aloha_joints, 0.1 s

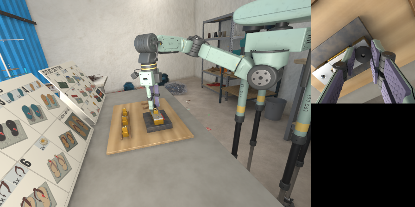R joints 82 111 -82 98 -68 94 76, 658 -242 76, 0 0 -100, -84 -54 0, 25. Torso joints 580. Base. Camera 973 283 324, -49 -79 -37, -82 56 -9
[1.428, 1.937, -1.433, 1.716, -1.188, 1.646, 1.329, 0.21, 0.580, 0.000, 0.000, 0.000]

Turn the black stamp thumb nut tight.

[1.428, 1.938, -1.435, 1.719, -1.187, 1.643, 1.854, 0.18, 0.581, 0.000, 0.000, 0.000]
